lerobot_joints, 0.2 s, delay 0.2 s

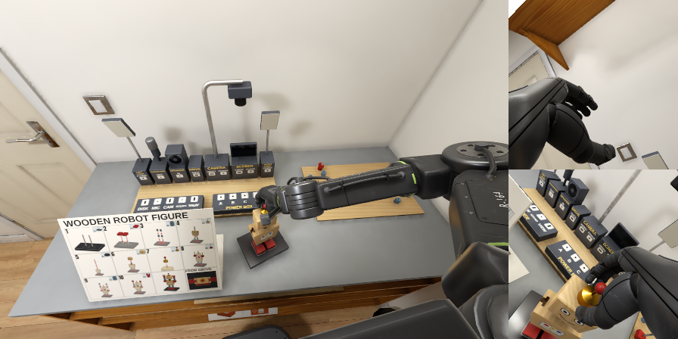R joints 77 53 -106 132 28 -63 88, 422 -112 1081, -2 12 -99, 98 19 0, 30, tips 12 18 104, 20 61 105, 5 61 105, -8 34 55, -18 33 50. L joints 143 110 -117 137 48 -39 54, 461 362 1430, 78 -19 -59, -62 -13 -77, 50, tips 13 -8 104, 17 -71 106, 3 -70 105, -11 -71 102, -23 -72 92. Torso joints 931. Base. Head -12 48. Camera 130 -16 1599, 65 -14 -74, -21 -98 0
{"right_j1.pos": 76.5, "right_j2.pos": 53.0, "right_j3.pos": -105.5, "right_j4.pos": 131.8, "right_j5.pos": 28.1, "right_j6.pos": -62.9, "right_j7.pos": 87.8, "right_grip.pos": 38, "right_thumb_x.pos": 12.5, "right_thumb_y.pos": 17.9, "right_thumb_z.pos": 104.0, "right_index_x.pos": 20.1, "right_index_y.pos": 61.1, "right_index_z.pos": 104.9, "right_middle_x.pos": 5.2, "right_middle_y.pos": 60.8, "right_middle_z.pos": 105.4, "right_ring_x.pos": -8.3, "right_ring_y.pos": 33.8, "right_ring_z.pos": 55.0, "right_little_x.pos": -17.8, "right_little_y.pos": 33.2, "right_little_z.pos": 49.5, "left_j1.pos": 142.6, "left_j2.pos": 110.2, "left_j3.pos": -116.7, "left_j4.pos": 137.0, "left_j5.pos": 47.8, "left_j6.pos": -39.4, "left_j7.pos": 54.2, "left_grip.pos": 61, "left_thumb_x.pos": 12.5, "left_thumb_y.pos": -8.1, "left_thumb_z.pos": 104.3, "left_index_x.pos": 17.4, "left_index_y.pos": -70.7, "left_index_z.pos": 105.6, "left_middle_x.pos": 3.2, "left_middle_y.pos": -69.8, "left_middle_z.pos": 104.8, "left_ring_x.pos": -10.6, "left_ring_y.pos": -70.7, "left_ring_z.pos": 102.2, "left_little_x.pos": -23.1, "left_little_y.pos": -72.0, "left_little_z.pos": 91.7, "t1.pos": 930.9, "forward.pos": 0.0, "left.pos": 0.0, "turn_left.pos": 0.0, "pan.pos": -12.4, "tilt.pos": 48.0}

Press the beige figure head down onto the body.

{"right_j1.pos": 78.9, "right_j2.pos": 55.4, "right_j3.pos": -107.0, "right_j4.pos": 130.8, "right_j5.pos": 32.0, "right_j6.pos": -54.7, "right_j7.pos": 77.9, "right_grip.pos": 35, "right_thumb_x.pos": 12.5, "right_thumb_y.pos": 18.9, "right_thumb_z.pos": 105.0, "right_index_x.pos": 20.1, "right_index_y.pos": 60.0, "right_index_z.pos": 105.2, "right_middle_x.pos": 5.2, "right_middle_y.pos": 59.6, "right_middle_z.pos": 105.4, "right_ring_x.pos": -8.3, "right_ring_y.pos": 33.8, "right_ring_z.pos": 54.6, "right_little_x.pos": -17.8, "right_little_y.pos": 33.2, "right_little_z.pos": 50.2, "left_j1.pos": 142.6, "left_j2.pos": 110.2, "left_j3.pos": -116.7, "left_j4.pos": 137.0, "left_j5.pos": 47.7, "left_j6.pos": -39.4, "left_j7.pos": 54.2, "left_grip.pos": 62, "left_thumb_x.pos": 12.5, "left_thumb_y.pos": -8.2, "left_thumb_z.pos": 104.2, "left_index_x.pos": 17.9, "left_index_y.pos": -70.8, "left_index_z.pos": 105.6, "left_middle_x.pos": 3.2, "left_middle_y.pos": -70.3, "left_middle_z.pos": 105.3, "left_ring_x.pos": -10.6, "left_ring_y.pos": -71.0, "left_ring_z.pos": 102.2, "left_little_x.pos": -23.2, "left_little_y.pos": -72.0, "left_little_z.pos": 91.8, "t1.pos": 930.9, "forward.pos": 0.0, "left.pos": 0.0, "turn_left.pos": 0.0, "pan.pos": -12.4, "tilt.pos": 48.0}
